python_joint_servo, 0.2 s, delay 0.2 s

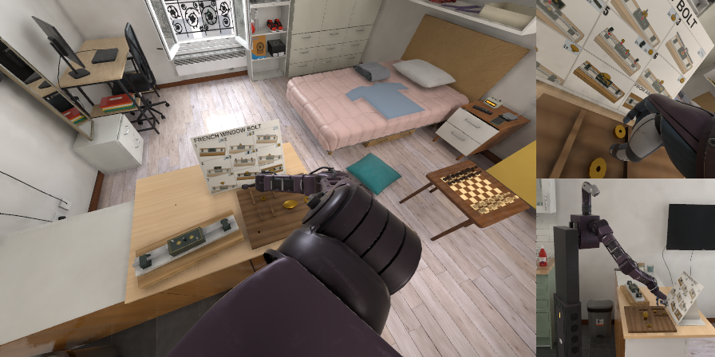R joints 14 46 -44 74 6 -54 92, 436 -388 72, 0 0 -100, 65 -76 0, 24, tips 13 14 105, 13 65 106, 5 36 63, -9 34 56, -18 33 50. Torso joints 919. Base. Head -48 55. Camera 99 -57 810, 38 -42 -82, -74 -67 0
arm.servo_j([0.245, 0.795, -0.765, 1.298, 0.108, -0.950, 1.603])
arm.gripper.move(0.024)
arm.move_thumb(0.013, 0.014, 0.105)
arm.move_index(0.013, 0.065, 0.106)
arm.move_middle(0.005, 0.036, 0.063)
arm.move_ring(-0.009, 0.034, 0.056)
arm.move_little(-0.018, 0.033, 0.050)
torso.move(0.919)
base.move(0.000, 0.000, 0.000)
head.move(-0.837, 0.959)

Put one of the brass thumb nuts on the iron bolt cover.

arm.servo_j([0.250, 0.794, -0.764, 1.279, 0.108, -0.934, 1.597])
arm.move_middle(0.005, 0.037, 0.063)
arm.move_ring(-0.009, 0.034, 0.055)
